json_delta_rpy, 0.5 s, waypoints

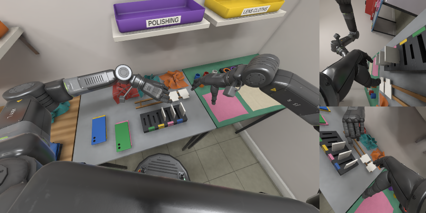R 436 -146 154, 0 0 -100, 65 76 0, 96, tips 15 -12 123, 21 106 124, 4 106 125, -13 107 122, -28 104 102. L 421 31 116, 35 -55 -76, 60 75 -27, 41, tips 15 -9 125, 15 -84 126, 6 -44 74, -10 -40 66, -22 -40 60. Base. Head 8 54. Camera 97 10 555, 52 8 -85, 14 -99 -1

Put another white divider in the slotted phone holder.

{"right": {"position": {"x": -0.3, "y": 0.0, "z": 0.1}}, "left": {"position": {"x": 43.3, "y": -12.7, "z": -4.9}, "rotation": {"roll": 10.2, "pitch": 18.7, "yaw": 17.3}, "thumb": {"thumb_x": 0.0, "thumb_y": 0.3, "thumb_z": 0.0}, "index": {"index_x": 0.0, "index_y": -0.2, "index_z": 0.0}, "middle": {"middle_x": 0.0, "middle_y": 0.0, "middle_z": 0.1}, "ring": {"ring_x": 0.0, "ring_y": 0.0, "ring_z": -0.2}, "little": {"little_x": -0.1, "little_y": -0.1, "little_z": -0.5}}, "base": {"forward": 0.0, "left": 0.1, "turn_left": 0.0}, "head": {"pan": 0.0, "tilt": -0.1}}
